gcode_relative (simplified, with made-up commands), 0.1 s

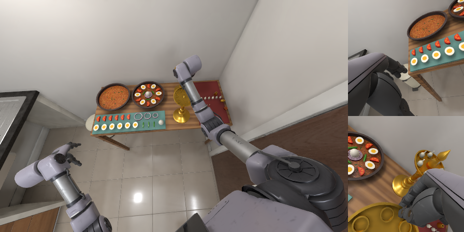R 589 -372 1128, -23 15 -96, 85 -44 -28, 0, tips 15 41 124, 21 53 126, 5 53 125, -12 43 56, -28 40 51. L 584 361 1063, -7 -3 -100, -99 11 7, 96, tips 15 12 123, 26 -105 124, 5 -106 125, -16 -106 122, -40 -102 103. Base. Camera 210 -35 1744, 35 -24 -90, -57 -82 0

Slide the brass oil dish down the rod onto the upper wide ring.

T1 G91 G1 X-0.1 Y-0.2 Z-6.7 A0.0 B0.0 C0.0 S0.3
